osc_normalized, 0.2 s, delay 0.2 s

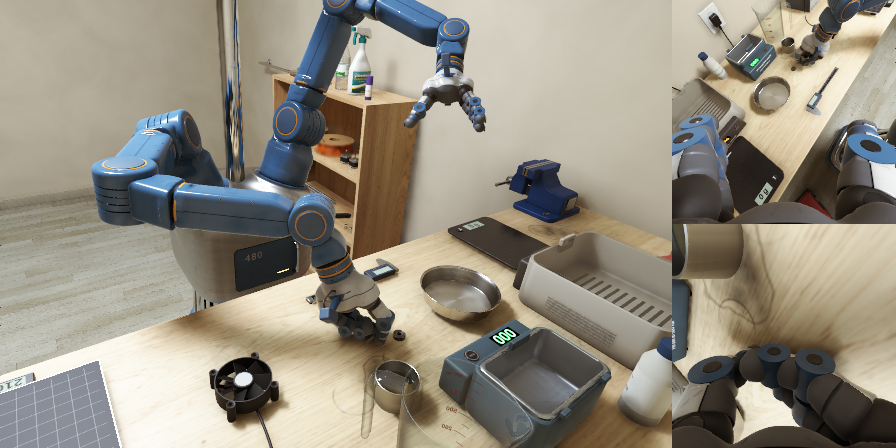R 632 -44 12, 39 26 -88, -73 -49 -47, 0, tips 0 -27 116, 15 -19 88, -15 -8 109. L 444 288 303, 53 -52 -67, -78 -62 -14, 115, tips 0 72 116, 15 -71 117, -15 -71 117. Camera 1033 -416 495, -72 53 -46, 57 82 6

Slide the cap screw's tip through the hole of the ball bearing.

[-0.010, -0.006, 0.004, 0.000, 0.000, 0.000, 1.00, 0.000, -0.091, -0.004, 0.000, 0.000, 0.000, -0.007, 0.010, 0.006, 0.000, 0.000, 0.000, 0.000, 0.000, 0.000, -1.00, 0.000, 0.000, 0.000, 0.000, 0.000, 0.000, 0.000, 0.000, 0.000]
